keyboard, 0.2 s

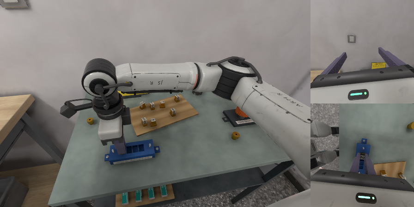R -110 399 237, 0 100 0, -17 0 98, 17. L -386 -8 212, -2 7 100, 97 -22 3, 128. Base. Head -20 41. Camera 453, 0 66 75, 100 0 0

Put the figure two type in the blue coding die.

R> f6 x17
